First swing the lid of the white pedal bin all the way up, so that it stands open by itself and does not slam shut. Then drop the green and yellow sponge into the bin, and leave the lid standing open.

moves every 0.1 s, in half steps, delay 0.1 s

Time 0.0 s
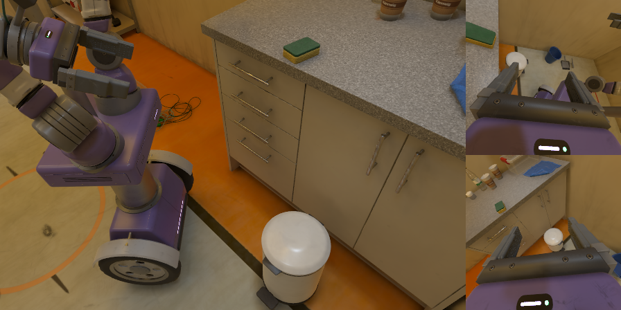C548 R451571357587548515513507401094e344556396 L477583475521552418415468458094e392551504

hold
R500506500 L500506500
R500520500e500518500 L500520500e500518500
R500534500e500536500 L500534500e500536500
R500540500e500544500 L500542500e500546500
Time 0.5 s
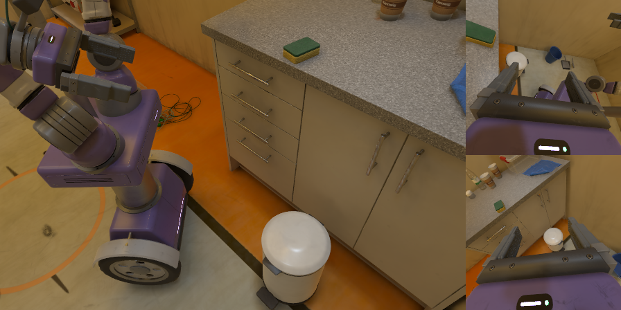C548 R451574357586548515513507401094e344557396 L477586475521552418415468458094e392552504

R500534500e502540499 L500536500e500540500
R500524500e500526500 L500524500e500528500
L500508500
hold
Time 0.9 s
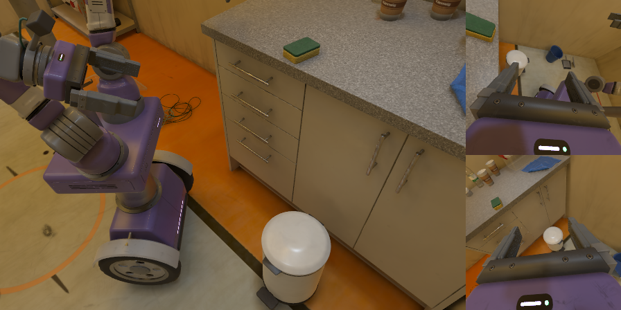C548 R451581357587548515513507401094e344565396 L477592475521552417415468458094e392560504

hold
hold
hold
R506520494
R513542486500498500500
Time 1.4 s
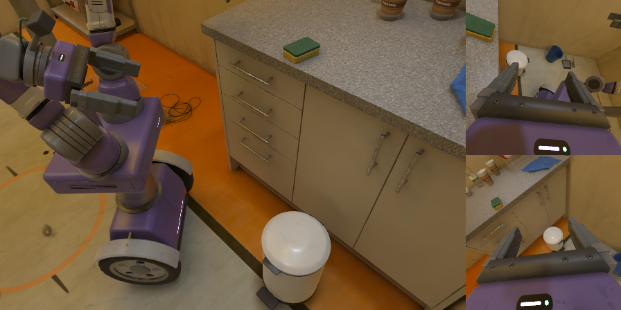C548 R451581356587548515513507401094e344565395 L477592475521552418415468458094e392560504

R524566478
R530586472498498501500
R530598472496496502500
R530602472
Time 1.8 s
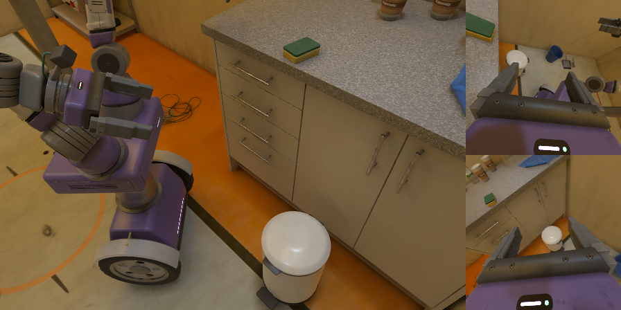C548 R456594352586548516515506401094e346564389 L477592475521552418415468458094e392560504

R531604474499498503500
R531606477499496503460
R530606479498496501460
R527608483496498502460
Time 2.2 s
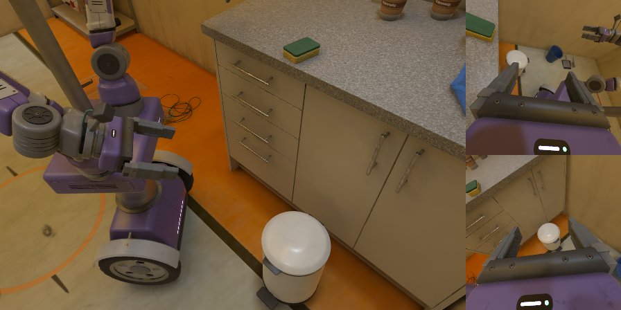C548 R462616347585549518518506402094e353562374 L477592475521552418415468458094e392560504

R526608486496498502500
R526608488498496501460
R527608490498496501460
R526608493496496502460
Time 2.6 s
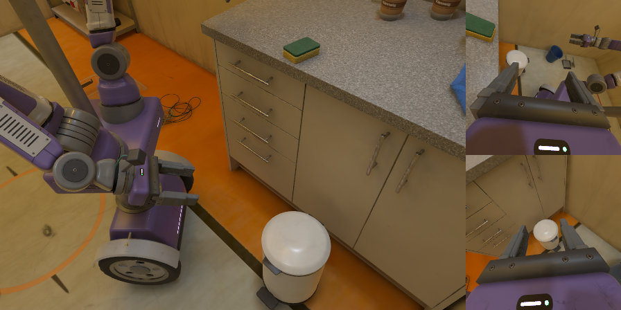C548 R469642343584550520521505402054e375562356 L477592475521552418415468458094e392560504

R524608494496496502460
R524608494496498502460
R523610497498498501461
R523610501498496501500
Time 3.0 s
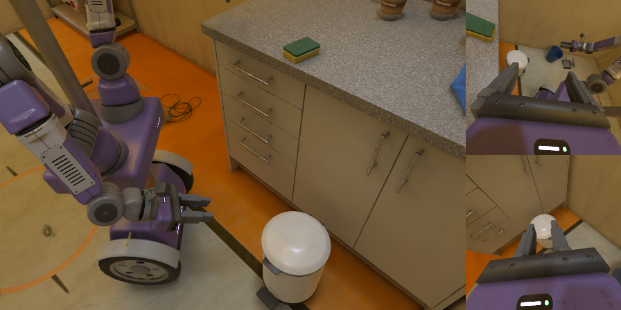C548 R474663342583552521523504403024e401565352 L477592475521552418415468458094e392560504

R522612502
R522612502498498501500
R522610502498496501500
R522610502498496501500
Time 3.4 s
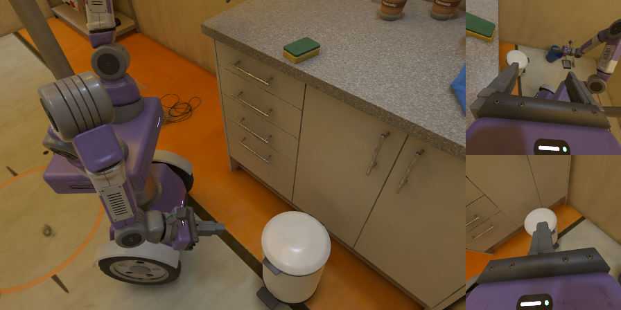C548 R479687343582552523525503403000e430583346 L477592475521552418415468458094e392560504

R521610500498496501500
R521610500
R522610502497498504500
R522608502497498504500
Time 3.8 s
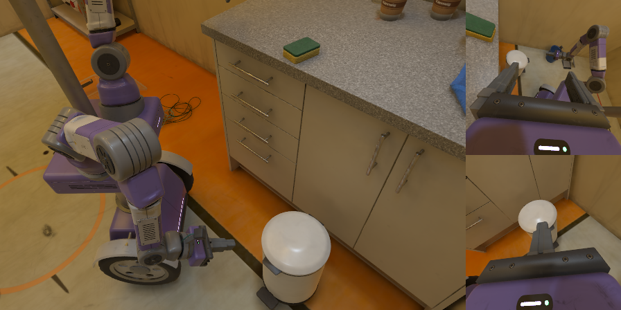C548 R484714343581553525528502404000e446612341 L477592475521552418415468458094e392560504

R521608500498496501500e530604500
R521608500498496501500
R521610500
R522610502498498501500
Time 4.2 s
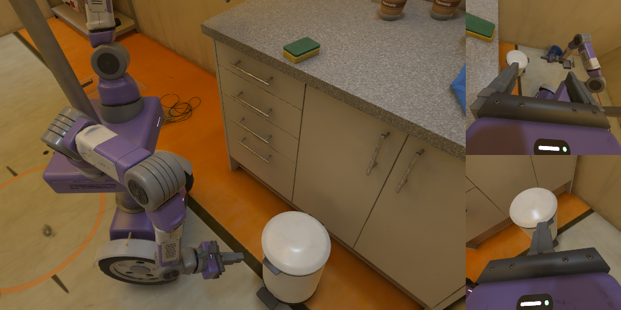C548 R488734343580554526531501405000e450629341 L477592475521552418415468458094e392560504

R519604501496496502500
R519596501e493592513
R516576500498498501500e495574516
R509552500e491552509
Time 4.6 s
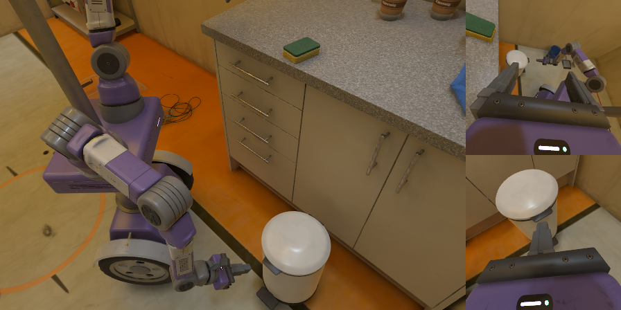C548 R493757343579555527533500406000e449651342 L477592475521552418415468458094e392560504

R504526498
hold
hold
hold
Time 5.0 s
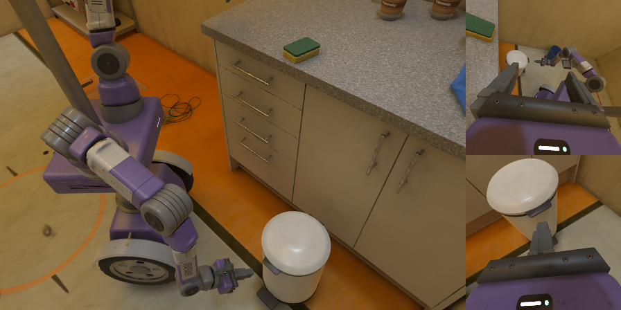C548 R494764343578555528533500406000e448658343 L477592475521552418415468458094e392560504

R510518501
R520538503
R531558506
R539566509
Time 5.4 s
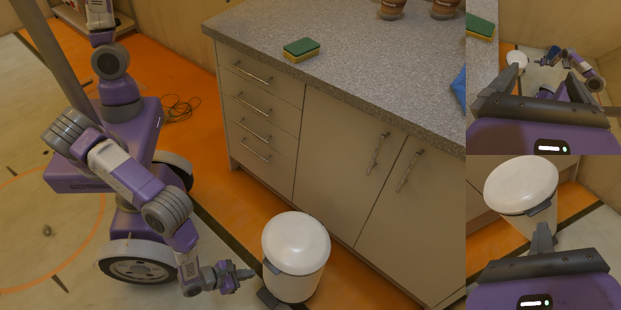C548 R496768344578556528534500406000e447663344 L477592475521552418415468458094e392560504

R539558513
R536540519
R534524525
R532510526
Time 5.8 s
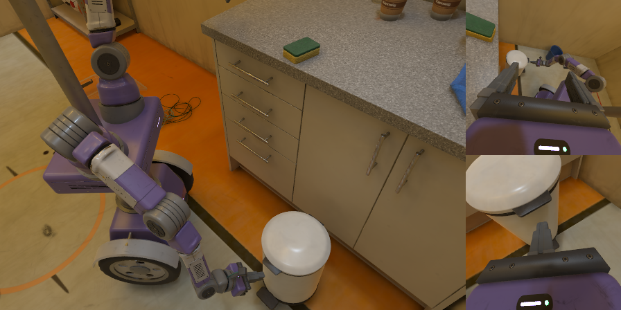C548 R504780346578555528534500406000e442677349 L477592475521552418415468458094e392560504

R524488519
R514470513e530462504
R507458505
R505456504
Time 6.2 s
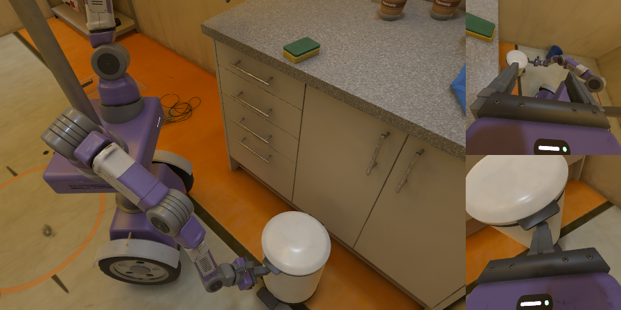C548 R509777351578556527533500406000e447672352 L477592475521552418415468458094e392560504

R509448509
R516444512
R522440520
R527436524501500497500e526438511
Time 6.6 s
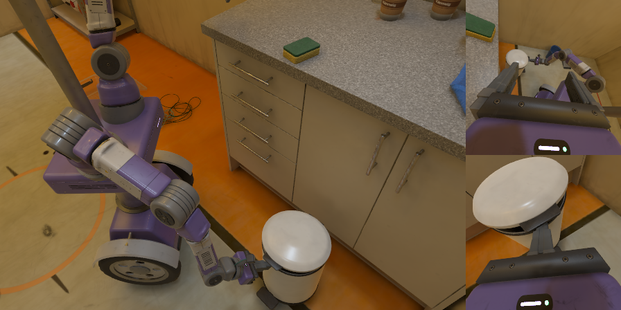C548 R511768352578556527533500406000e451663351 L477592475521552418415468458094e392560504

R531428529e527430517
R537424535501498497500e526430518
R543420538501498497500e522426520
R546416543e520424525
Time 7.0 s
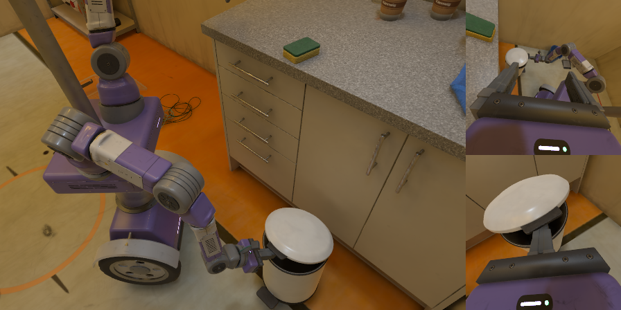C548 R515753356579555527533500406000e456648353 L477592475521552418415468458094e392560504

R551416548501500497500
R554422550503500496500
R557428551
R558432553501500497500
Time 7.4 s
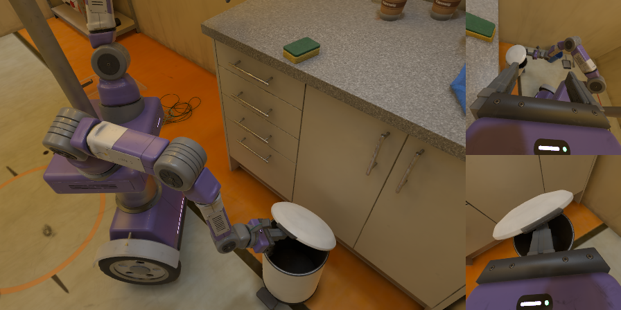C548 R525736365580553528533500406000e459632358 L477592475521552418415468458094e392560504

R561440558
R564448559501500497500
R561458558
R557468556501500497500
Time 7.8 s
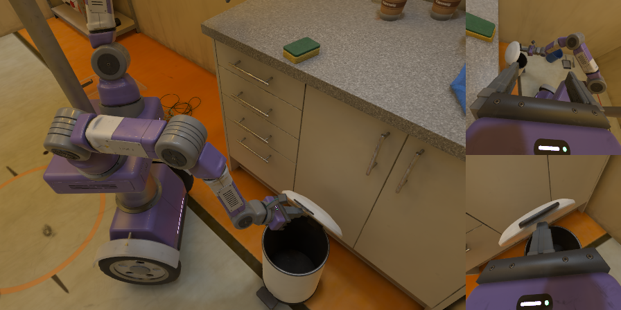C548 R538723378580552528533500406000e461624366 L477592475521552418415468458094e392560504

R553478551501500497500
R547486545
R541490539
R536494533501500497500
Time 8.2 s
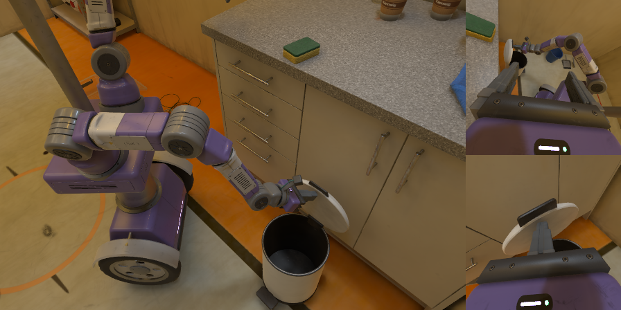C548 R550717389581551529533500406000e463624373 L477592475521552418415468458094e392560504

R529496528
R524498523
R523500522
R519500519
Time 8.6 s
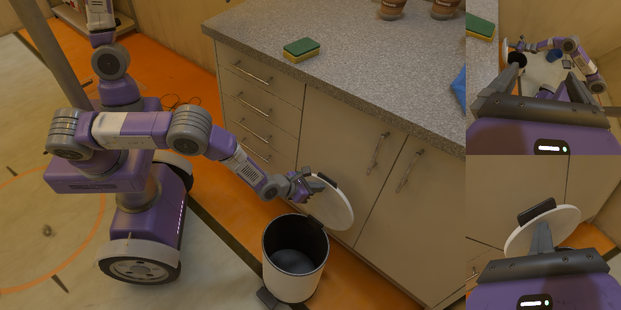C548 R557716396582550529533500406000e464628377 L477592475521552418415468458094e392560504

R511500512
hold
hold
hold
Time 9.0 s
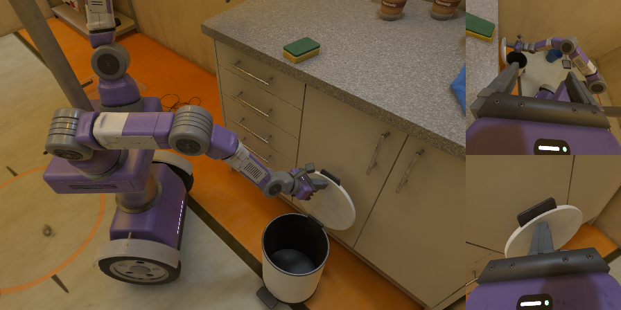C548 R559716397582550529533500406000e464629378 L477592475521552418415468458094e392560504

R490490490
R473478476500498500540
R455456463498496501540
R444436464499496503540
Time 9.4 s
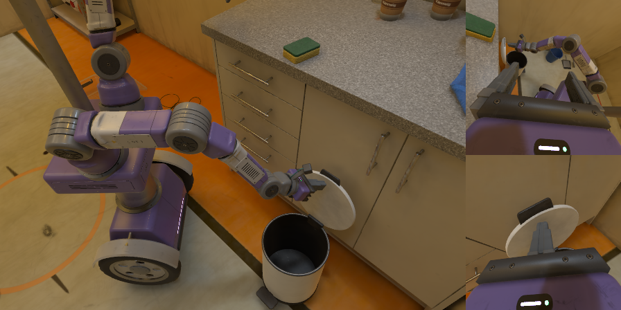C548 R555713394581550529534500406000e464625376 L477592475521552418415468458094e392560504

R448416483501496502540e470402482
R455404506499494503540
R464396522499496503540
R470394528499496503540
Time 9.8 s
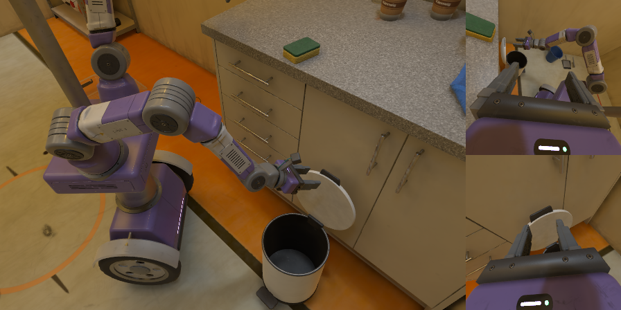C548 R544695392580552532537500407058e457605372 L477592475521552418415468458094e392560504

R471396531499496503529
R472396533500496500500
R472396533500496500500
R472394533499494503500
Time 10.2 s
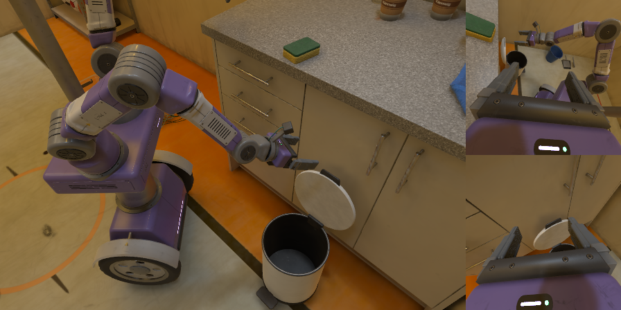C548 R538672398579552534539500408094e446586373 L477592475521552417415468458094e392560504

R472394533
R473396530499496503500
R472398533499496503500
R473400530501496502500
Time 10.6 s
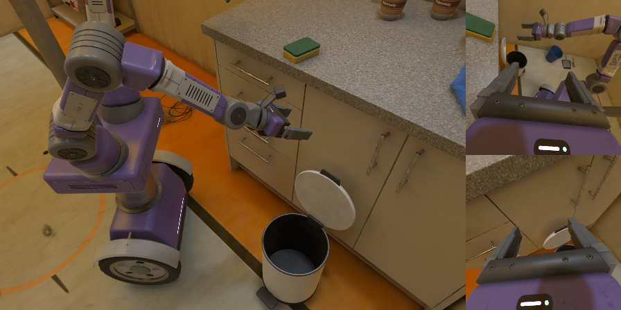C548 R531647406576554536543500410094e429570369 L477592475521552418415468458094e392560504

R477414528501496502500
R484430520
R485436519500498500500
R482428535500494500500
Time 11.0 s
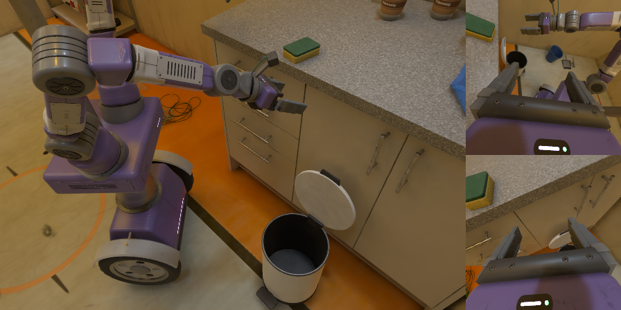C548 R527632410575555537544500410094e422569362 L477592475521552418415468458094e392560504

R482414551498494501500
R488414570499494503500
R496426589501494502500
R508452600501494502500
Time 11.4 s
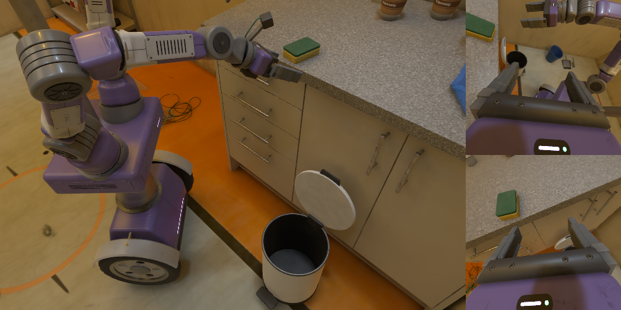C548 R524615422573556539547500412094e419569358 L477592475521552418415468458094e392560504

R518474606498494501500e551510557
R526496607498494501500e557516564
R530508602
R526512582501498502500
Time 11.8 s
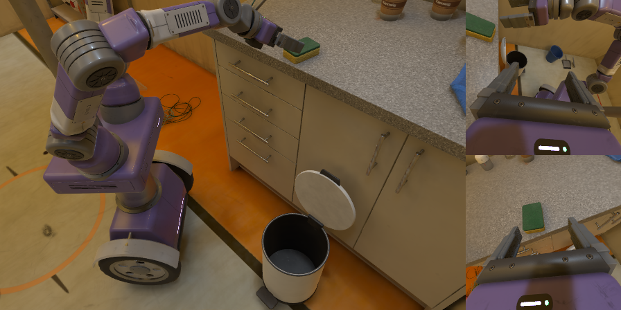C548 R528610445571557542551500414094e429571369 L477592475521552418415468458094e392560504

R518510559501498502500
R510506531500498500500
hold
hold
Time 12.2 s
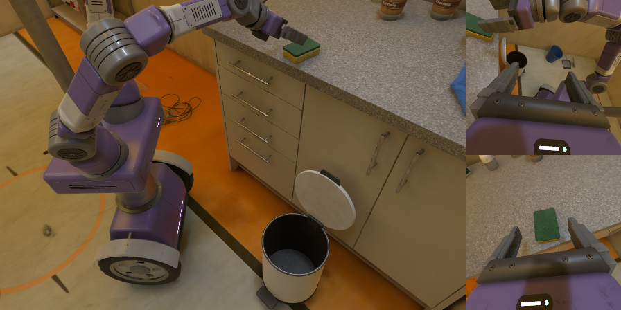C548 R532612455570558543552500415094e437575378 L477592475521552418415468458094e392560504

hold
R509514504
R521530509
R531544515
